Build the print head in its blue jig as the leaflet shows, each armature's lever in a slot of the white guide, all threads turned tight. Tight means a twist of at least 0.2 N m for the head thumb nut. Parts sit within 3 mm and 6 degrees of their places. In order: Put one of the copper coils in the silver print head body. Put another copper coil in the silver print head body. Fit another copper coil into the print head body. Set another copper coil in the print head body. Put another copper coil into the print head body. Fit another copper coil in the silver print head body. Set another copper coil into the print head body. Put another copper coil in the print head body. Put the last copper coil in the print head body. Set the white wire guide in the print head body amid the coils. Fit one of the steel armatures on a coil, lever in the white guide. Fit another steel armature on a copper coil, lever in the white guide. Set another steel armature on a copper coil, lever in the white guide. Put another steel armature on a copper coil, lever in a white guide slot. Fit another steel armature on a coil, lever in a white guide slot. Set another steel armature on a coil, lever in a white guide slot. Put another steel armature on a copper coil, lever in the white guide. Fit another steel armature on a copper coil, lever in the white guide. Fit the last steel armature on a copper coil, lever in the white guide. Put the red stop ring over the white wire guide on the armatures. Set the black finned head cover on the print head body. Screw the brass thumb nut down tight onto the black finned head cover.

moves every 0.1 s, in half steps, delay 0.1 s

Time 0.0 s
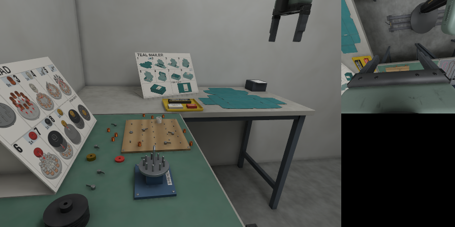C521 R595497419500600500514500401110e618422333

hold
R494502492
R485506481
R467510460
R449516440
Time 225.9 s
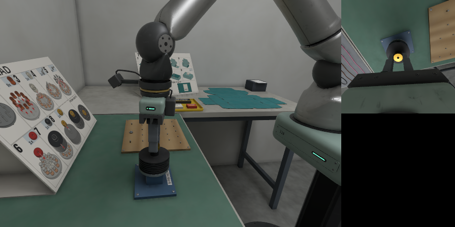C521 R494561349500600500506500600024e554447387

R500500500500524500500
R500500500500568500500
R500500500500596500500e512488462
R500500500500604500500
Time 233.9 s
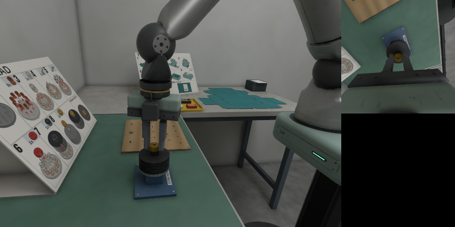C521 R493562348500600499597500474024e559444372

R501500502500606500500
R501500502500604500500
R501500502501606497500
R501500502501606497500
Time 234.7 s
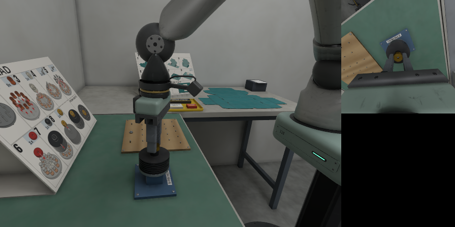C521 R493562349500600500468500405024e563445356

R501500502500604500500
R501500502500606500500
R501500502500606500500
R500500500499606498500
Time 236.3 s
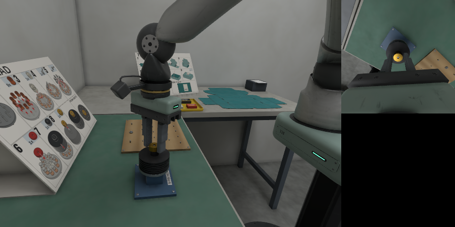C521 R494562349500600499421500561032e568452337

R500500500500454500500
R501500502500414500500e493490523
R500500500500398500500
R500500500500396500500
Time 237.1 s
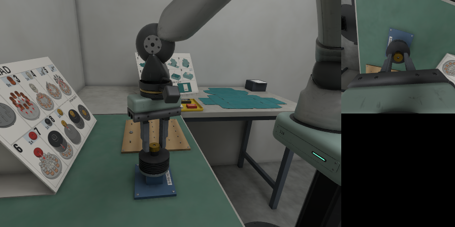C521 R493562349500600500418500443032e565448348

R499500498500394500500
R499500498500394500500
R500498500500394500500
R500498500498396501500
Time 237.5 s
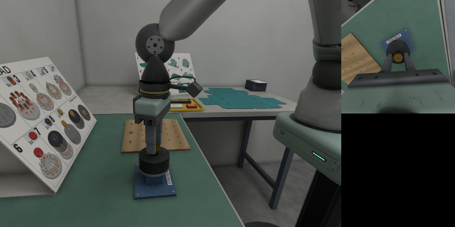C521 R493562349500600500486500401032e563446356

R500500500498396501500
R500502500500394500500
R500500500500394500500
R500500500500394500500
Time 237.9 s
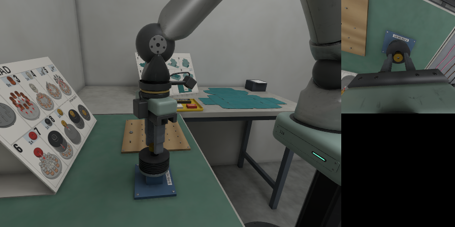C521 R493562349500600499562499422032e560444364

R500500500500396500500e494498525
R500500500500396500500
R500500500500394500500
R501500502500394500500
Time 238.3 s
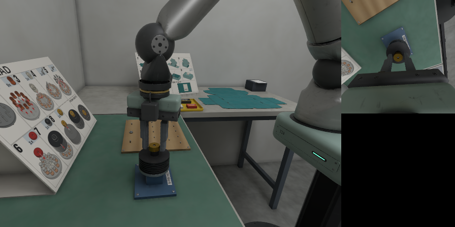C521 R493562349501600500600499491032e558444371

R502500499498394501500
R502500499498396501500
R500500500501396502500
R500502500500394500500
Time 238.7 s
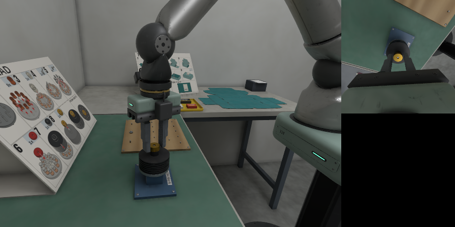C521 R494562349500600500575500566032e556445379

R500502500500394500500
R499500503498402501500
R500498500500440500500
R500500500500480500500
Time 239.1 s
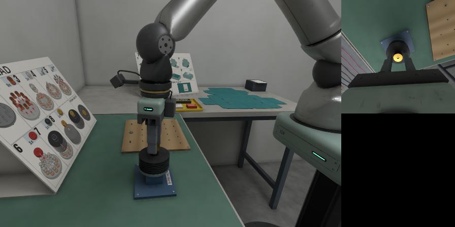C521 R494562349500600500509500600032e554447386

hold
R501500502500502500468
hold
hold
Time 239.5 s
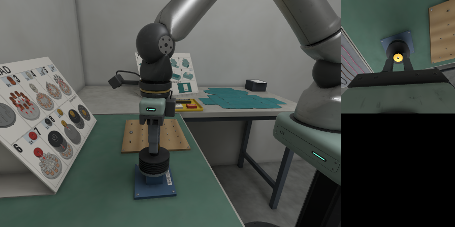C521 R494562349500600500506500600024e553447387

hold
R500500500500508500500
R500500500500546500500
R500500500500584500500
R500500500500602500500
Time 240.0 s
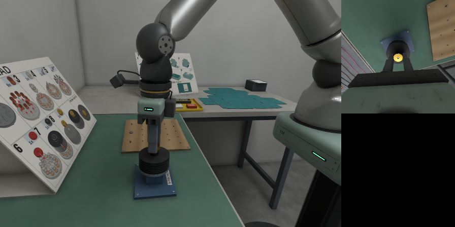C521 R494562349500600500521500598024e554447386

R500500500500606500500e513492459
R500500500500606500500
R500500500500606500500
R500500500499606498500
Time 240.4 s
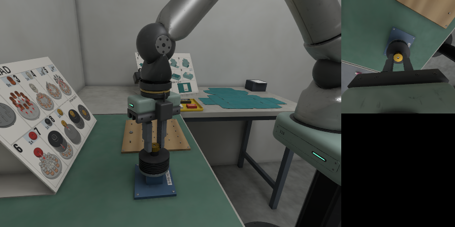C521 R493562349500600499585500553024e557445378

R500500500499606498500
R500500500502604499500
R500500500501604497500
R500500500499606498500
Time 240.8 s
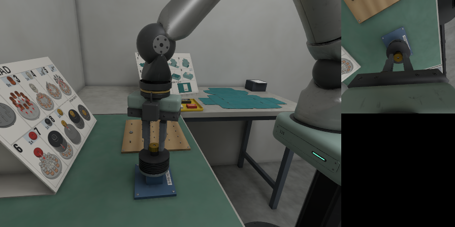C521 R493562349500600499597500474024e559444371

R500500500500606500500
R500500500499606498500
R500500500499606498500
R501500502499604498500e511506460
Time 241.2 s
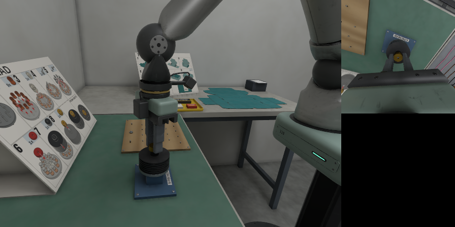C521 R493562349500600499547500412024e561444363

R501500502500604500500
R501500502500606500500
R501500502499606498500
R501500502499606498500
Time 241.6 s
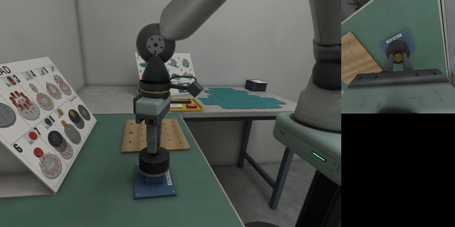C521 R493562349500600499468499405024e563446355

R501500502502606499500
R501500502502606499500
R501500502502606499500
R501500502501606497500
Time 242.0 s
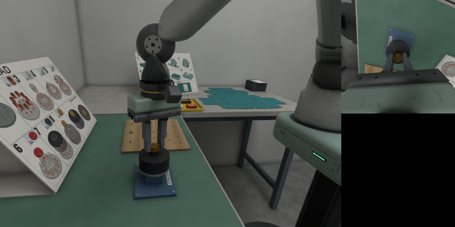C521 R493562349500600499409499458024e565448348

R501500502499604498500
R501500502502604499500
R500500500502598499500
R500500500500560500500
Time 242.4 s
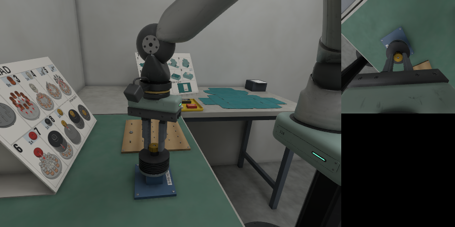C521 R493562349500600499407500537024e567451340

R500500500500520500500
hold
hold
R500500500500500500510
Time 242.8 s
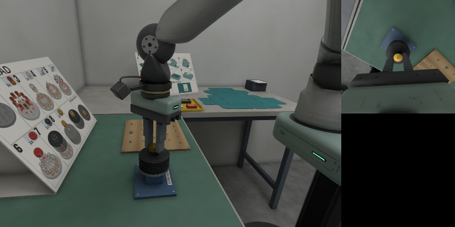C521 R493562349500600499421500561024e568453337

R500500500500500500508
hold
hold
R500500500500492500500
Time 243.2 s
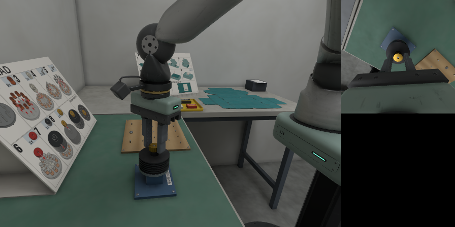C521 R493562349500600500421500561032e568453337

R500500500500456500500
R501500502500418500500e495488522
R501500502500402500500
R500500500500400500500
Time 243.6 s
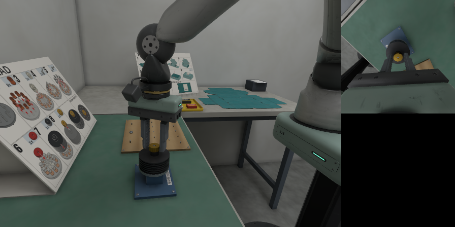C521 R494562349500600500403500523032e567451340

R498500501500400500500
R500500500500400500500
R499500498500400500500
R500500500500400500500
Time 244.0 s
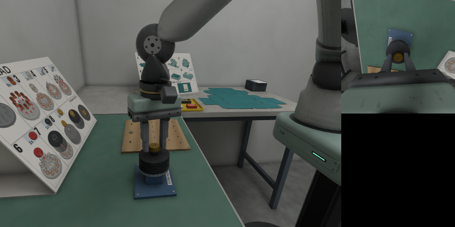C521 R493562349500600500414500448032e565448348

R500498500500400500500
R500500500500400500500
R500500500500400500500
R500500500500400500500
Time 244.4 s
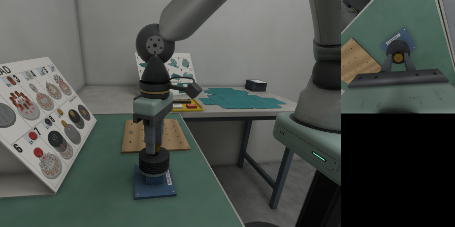C521 R493562349500600500475500403032e563446355

R500500500498400501500
R499500498500400500500
R500500500500400500500
R500500500500400500500e492498526
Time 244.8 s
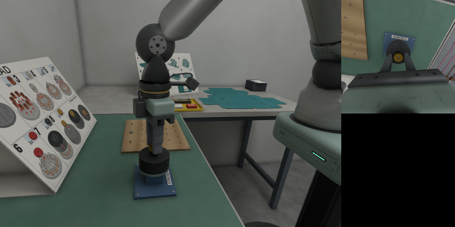C521 R493562349500600500550500413032e561444363

R500500500500400500500
R501500497500400500500
R500500500500400500500
R501500502500400500500
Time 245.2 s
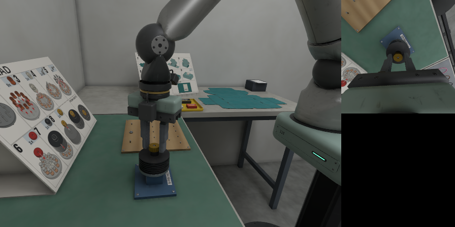C521 R493562349500600500596500473032e559444369

R500500500500400500500
R500500500498400501500
R500500500498400501500
R501500502500400500500
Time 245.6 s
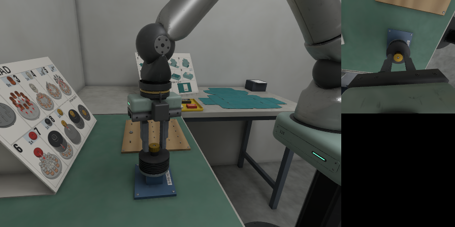C521 R493562349500600499587500548032e557445377

R500502500500400500500
R500500500500406500500
R500500500500442500500
R500500500
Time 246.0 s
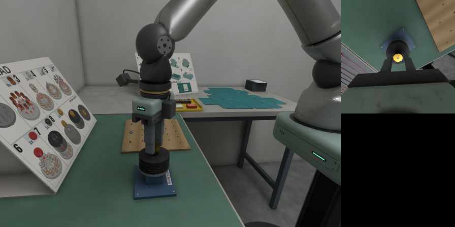C521 R494562349500600500535500594032e554446384

hold
R500500500500502500468
hold
R500500500500500500500
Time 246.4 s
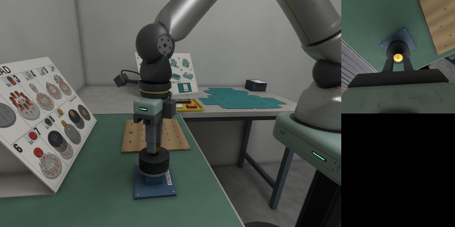C521 R493562349500600500532500595024e554447385

hold
R500500500500508500500
R500500500500544500500e508494479
R500500500500582500500
R500500500500598500500
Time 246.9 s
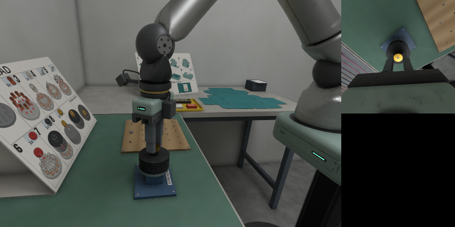C521 R493562349500600500545500589024e555446383

R500500500500600500500
R500500500500602500500
R500500500500602500500
R500500500500600500500
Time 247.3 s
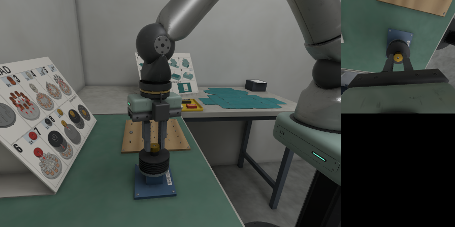C521 R493562349500600499595500533024e557445376

R500500500502600499500
R500500500502602499500
R500500500499602498500
R500500500499600498500
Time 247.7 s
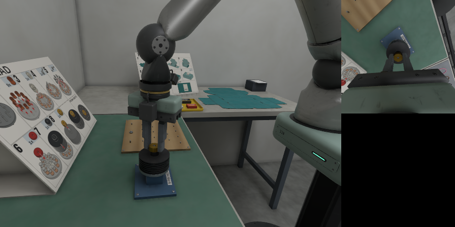C521 R493562349500600500590500456024e559444369

R500500500500602500500
R500500500500602500500
R500500500499602498500e510506463
R500500500499600498500
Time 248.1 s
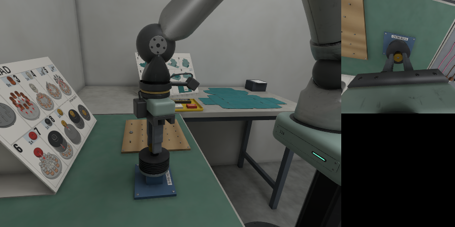C521 R493562349500600500533500406024e561444362

R500500500500600500500
R501500502500602500500
R501500502500602500500
R501500502500602500500
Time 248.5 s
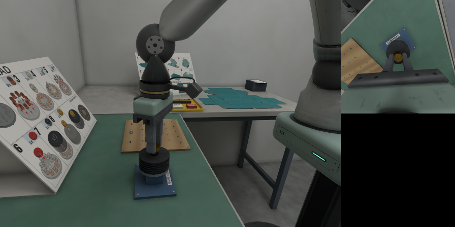C521 R493562349500600499457499410024e563446354

R501500502500600500500
R501500502499600498500
R501500502499602498500
R501502502502604499500
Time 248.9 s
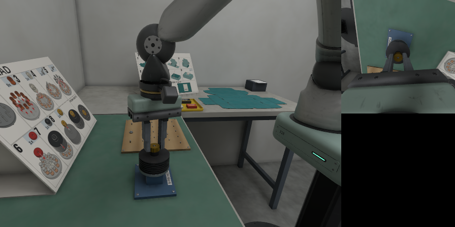C521 R493562349500600499406500465025e565448347

R502502499502596499500
R500502500500560500500
R500502500500522500500
hold
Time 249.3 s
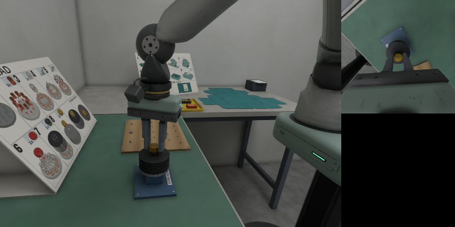C521 R493562349500600499404500528024e567451341

hold
R500500500500500500516
hold
hold
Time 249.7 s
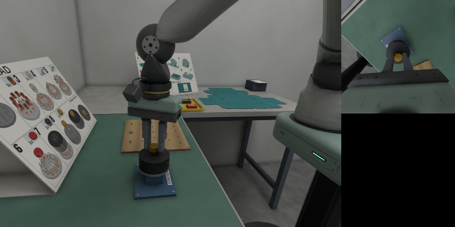C521 R493562349500600500405500530032e567451341

hold
R500498500
R500486500e506498495
R501470502500500500540
R505450511
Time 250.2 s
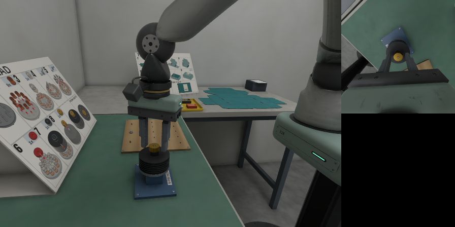C521 R493561349500600500405500530040e567451340

R507434525
R508434527
R507446525
R506464519
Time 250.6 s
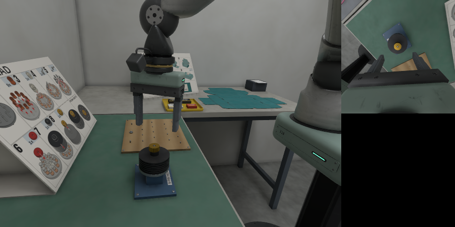C521 R495548353500600499405500530080e573444344

R506478513
R502490505
hold
hold
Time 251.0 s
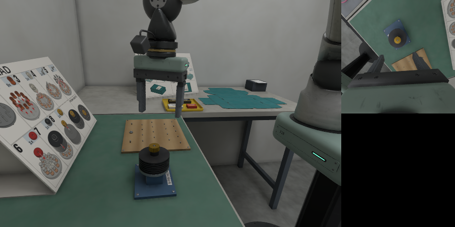C521 R496542356500600499405500530080e575441347

hold
hold
hold
hold
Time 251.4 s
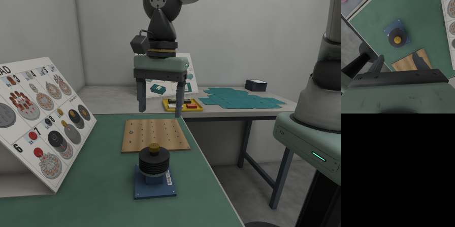C521 R496542356500600500405500530080e575441347

hold
hold
hold
hold
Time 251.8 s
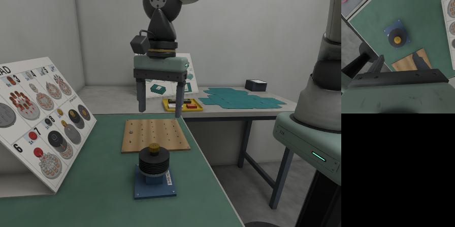C521 R496542356500600500405500530080e575441347

done
